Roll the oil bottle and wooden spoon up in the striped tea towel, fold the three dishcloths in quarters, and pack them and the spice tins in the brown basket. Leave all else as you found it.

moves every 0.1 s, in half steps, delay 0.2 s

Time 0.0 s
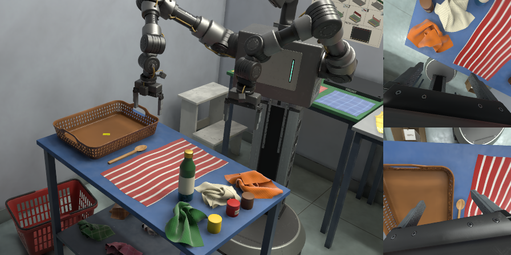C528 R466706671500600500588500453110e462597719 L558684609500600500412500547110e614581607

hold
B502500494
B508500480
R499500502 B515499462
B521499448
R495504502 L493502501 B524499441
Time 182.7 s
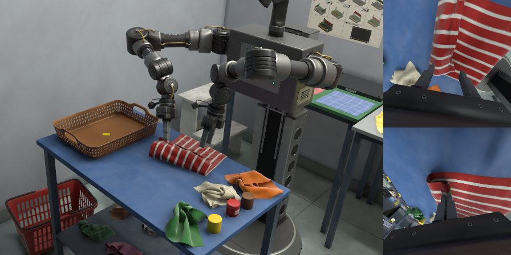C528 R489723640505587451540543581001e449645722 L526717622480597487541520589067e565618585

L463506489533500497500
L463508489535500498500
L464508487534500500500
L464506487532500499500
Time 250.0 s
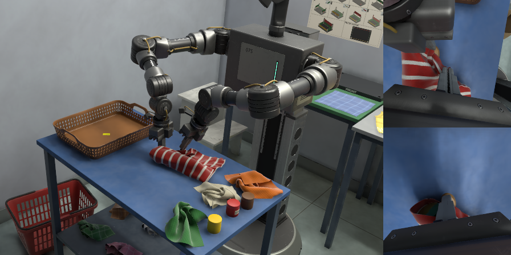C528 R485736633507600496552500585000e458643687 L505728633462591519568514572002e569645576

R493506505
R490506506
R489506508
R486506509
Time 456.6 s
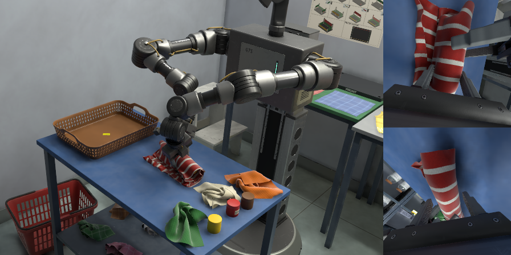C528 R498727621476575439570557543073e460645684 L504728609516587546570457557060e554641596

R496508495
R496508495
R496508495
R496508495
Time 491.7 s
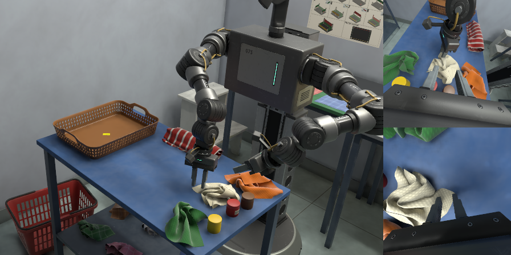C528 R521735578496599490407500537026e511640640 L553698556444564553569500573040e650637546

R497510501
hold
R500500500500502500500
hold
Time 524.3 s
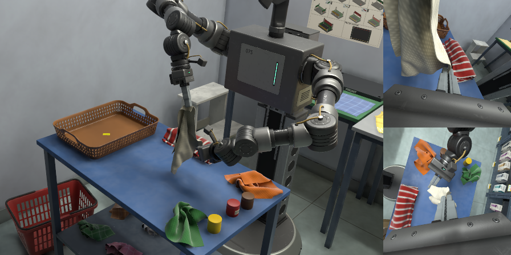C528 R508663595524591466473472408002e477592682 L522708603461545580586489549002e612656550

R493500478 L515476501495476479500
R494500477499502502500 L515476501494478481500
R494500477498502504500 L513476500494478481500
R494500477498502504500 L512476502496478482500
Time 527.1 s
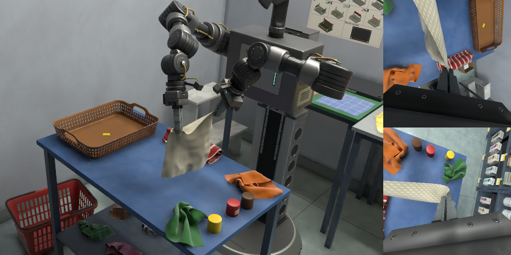C528 R500673569512591460469465411002e491601661 L533673604463588529471459587002e612614553

hold
hold
hold
hold
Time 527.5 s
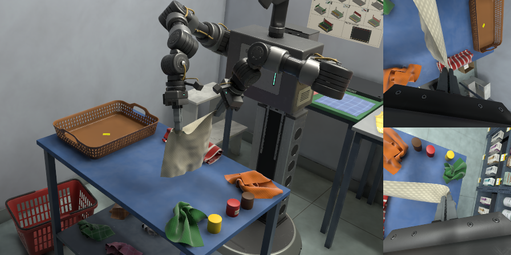C528 R500673569512591460469465411002e491601661 L533673604463588529471459587002e612614553

hold
hold
hold
hold
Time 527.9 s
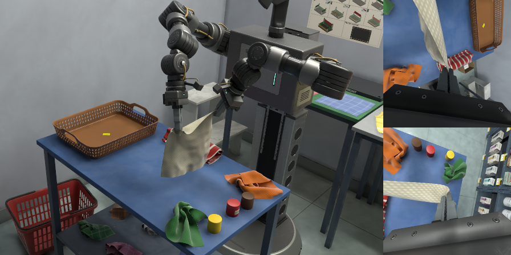C528 R500673569512591460469465411002e491601661 L533673604463588529471459587002e612614553

hold
hold
hold
hold
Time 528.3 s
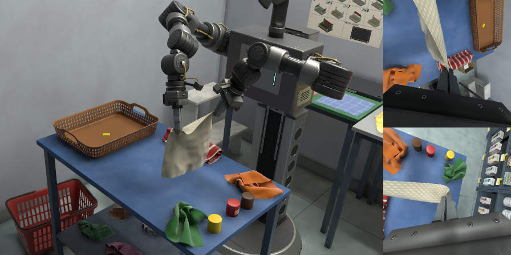C528 R500673569512591460469465411002e491601661 L533673604463588529471459587002e612614553

hold
hold
hold
hold
hold
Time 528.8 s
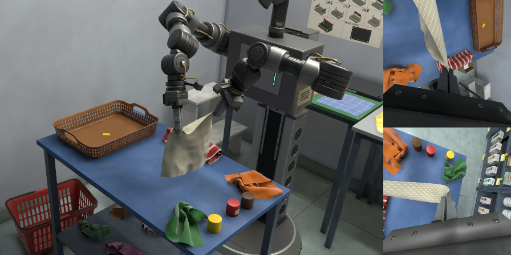C528 R500673569512591460469465411002e491601661 L533673604463588529471459587002e612614553

hold
hold
hold
hold
hold
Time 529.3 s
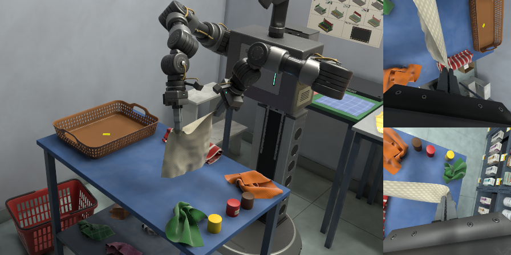C528 R500673569512591460469465411002e491601661 L533673604463588529471459587002e612614553

hold
hold
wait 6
R486510513502498501500 L485512515
R472522526 L471522528
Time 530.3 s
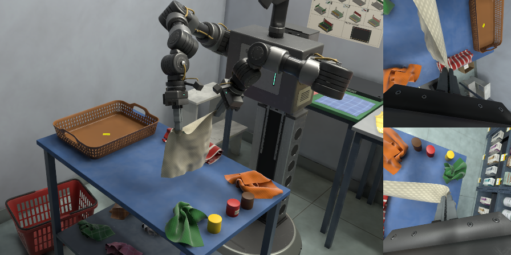C528 R500673569512591460469465411002e491601661 L533673604463588529471459587002e612614553

R464528533503500499500 L464528533
R463528535504500500500 L464526533
R470522531 L470524531
R474518527504500502500 L474518527e462504516
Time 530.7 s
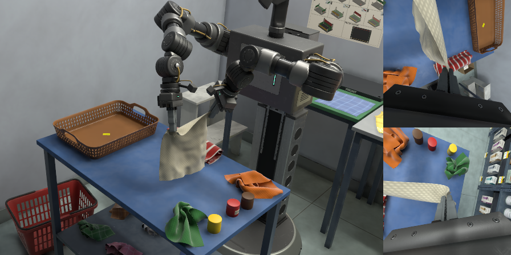C528 R494678575512592462470467411002e486602664 L527678610463588529471460587002e606616555

R473518524505500503500 L474516527
R472518526505500503500 L472518526
R471518528504500500500 L472520526
R471518528504500500500 L472518526
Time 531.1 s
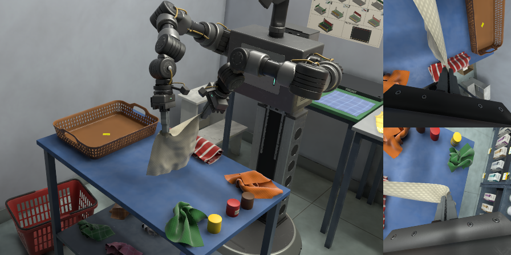C528 R488682581510593465471469409002e482603667 L521682616463588529471460587002e597618558

R471520528505500503500 L471518528
R471522528503500506500 L471522528499500502500
R471522528503500506500 L471524528499502502500
R471524528503500506500 L471522528497502501500
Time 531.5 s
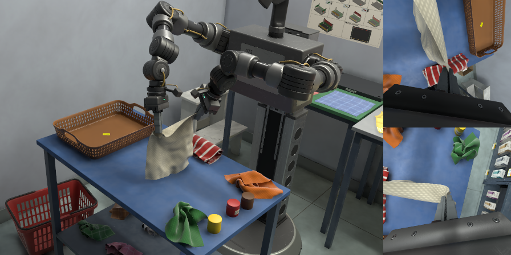C528 R482686587509594468471472409002e478604670 L515686622463588529471460587002e589620562

R470524527505502507500 L470522527
R471522528505502507500 L471524528499502502500e466510525
R471522528503500506500 L471524528498502504500
R471524528503500506500 L471522528
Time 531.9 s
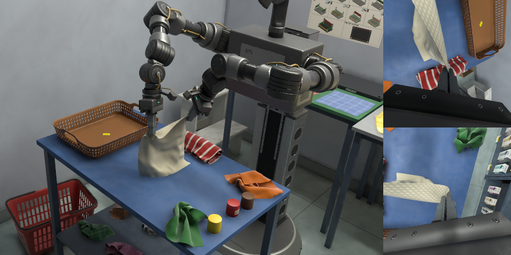C528 R476691592504596471472473408002e476605673 L509692628463589528473461588002e581624567

R470524527504500505500 L470524530498502504500
R469526529504500505500e484514512 L470528530
R469528529504502505500e482520513 L471528528498502504500
R470528530504502505500 L470526527
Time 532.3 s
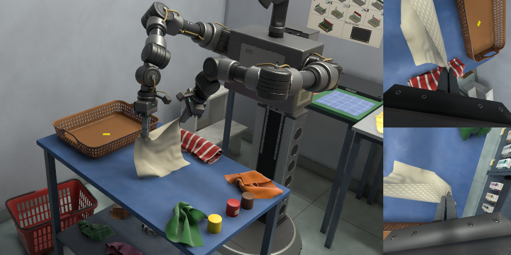C528 R469697598500596474473475407002e473607676 L502697634462588528475461589002e574627572

R471528528506500506500 L470526530498502504500
R470528530505500507500 L470528530
R470528530503500506500e483522511 L471528528500502504500
R470528530504500505500e481526515 L471528528500502504500
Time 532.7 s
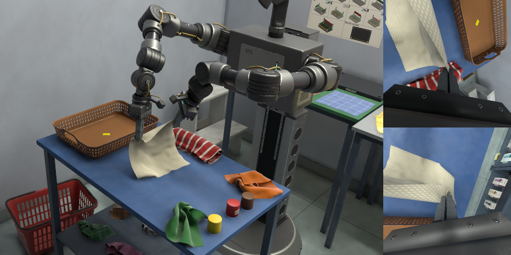C528 R463703605496597477473477406002e470610678 L496703640460588527477462590002e567631578

R470528527504502505500e484522512 L469528529498502504500
R470528527504502505500 L470530527498502504500
R473530524503500504500 L475530525498502504500
R477532522503500504500 L479532523498500504500
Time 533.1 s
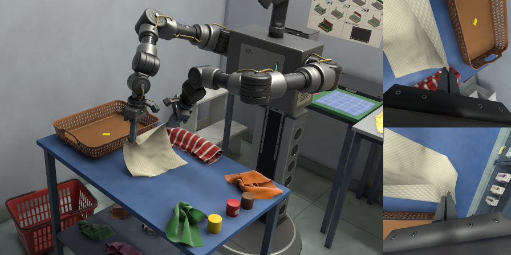C528 R456709611492598480473479406002e466615681 L489709646459587527480462590002e562636584

R477534522 L480534521498500504500e479518530
R477534522e494512503 L478534520496502503500e482518529
R477534522501500503500e489520512 L477532522495502504500e487532529
R480532521 L479534523e489546524
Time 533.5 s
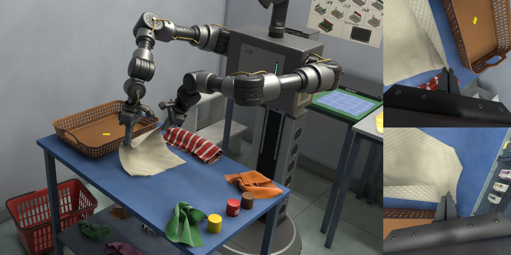C528 R451716616490598482473480406002e464619683 L484717651457586526481463591002e558641590

R480534521501500503500 L480534521498500504500
R481532519 L479532518496500503500
R486520513 L487520511
L497506505499500502500
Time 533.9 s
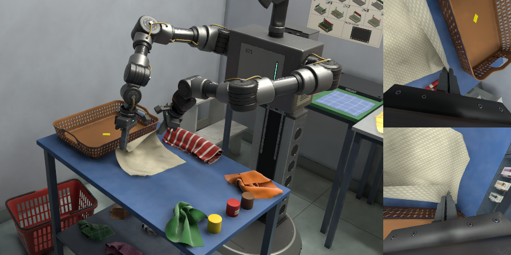C528 R446724620489598483474480406002e461623685 L479724655455586525483464592002e555649596

hold
hold
L501498498
R500500500
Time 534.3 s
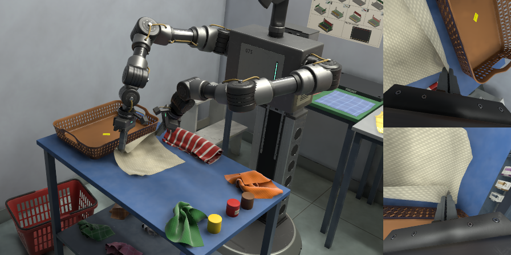C528 R445725621489598482474480406002e460625686 L478726657454586524483465592002e554651599

R509488491 L509486491
R527464476 L525460475502500496500
R540446463499500497500 L538442464505500496500
R547442459 L542436459505498496500
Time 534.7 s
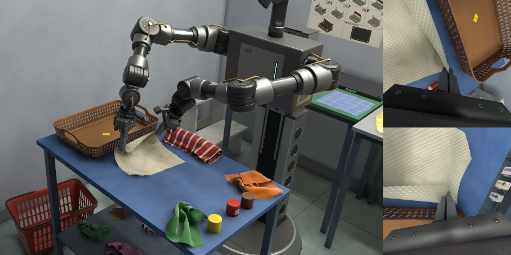C528 R446723620489598482473480406002e461624686 L479724655455586524483465592002e554650598

R546444461499500497500 L541438461505498496500e529456450
R540444463499500497500e514484487 L540438463505500496500e532452454
R539446462497500496500e524470481 L540442463503500495500
R540452460494498494500 L540444460503498495500
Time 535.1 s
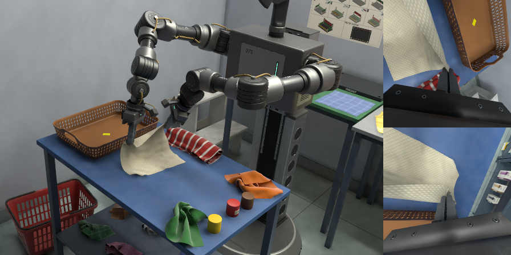C528 R456711611490598482473480406002e465617681 L488710646457586527481462591002e560642587

R543452457494496494500 L542446456503498495500
R542454459492494494500 L542448456501498494500
R541454458491494495500 L541448458500498496500
R538456459491496495500 L537448461502498496500
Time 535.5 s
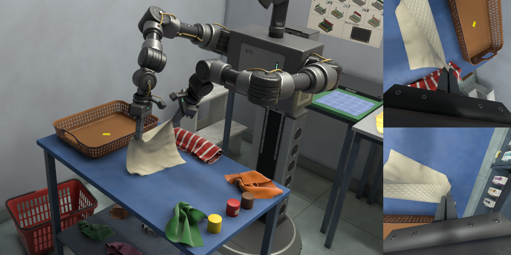C528 R465700603495597478474477406002e470611677 L497698638459587528478461590002e568633577

R539454457491496495500 L540448460503496495500
R541452458491496495500 L541450458e542462473
R543458453491494495500 L543454453502498496500e551462468
R546468443489490494500 L547464446502498496500
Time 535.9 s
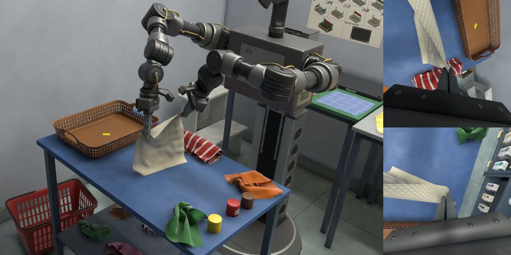C528 R473690594499596471476472407002e473607675 L506687629461588528475461589002e577626570

R547476437488488493500 L549472438503496495500
R549478433486488492500 L549476433505496496500
R542482443487490495500 L543482446
R528492465491492500500 L528490465
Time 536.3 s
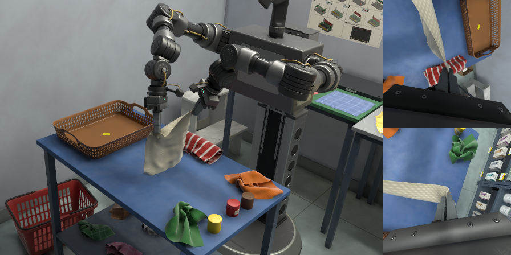C528 R483684581505593464481465408002e478606669 L516679616463588529472460587002e589620562

R518498480495494502500 L516496479
R511500483496496500500 L513500484
R512500482496496500500 L514502483
R515500481496496503500 L515502481
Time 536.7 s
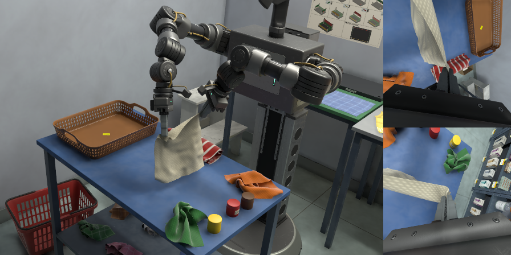C528 R489682574508591459486460409002e482607665 L521677609463588529472459587002e598620557

R513500484496496503500 L513500484
hold
R500498500
hold
